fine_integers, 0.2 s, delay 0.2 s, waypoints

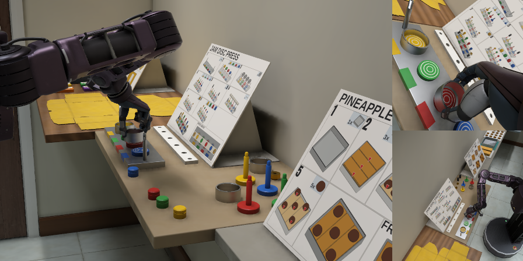R 512 4 60, 0 0 -100, 100 -9 0, 49, tips 14 7 105, 21 69 105, 5 69 105, -8 35 47, -18 35 43. Base. Camera -443 -1050 463, 73 63 -27, 66 -75 1
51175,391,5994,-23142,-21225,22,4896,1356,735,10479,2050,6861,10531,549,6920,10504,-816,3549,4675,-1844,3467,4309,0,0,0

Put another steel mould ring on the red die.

51372,207,4969,-23142,-21230,26,3495,1356,3135,10079,1893,5715,10332,539,5769,10235,-816,3649,4675,-1787,3379,4326,1,0,-1
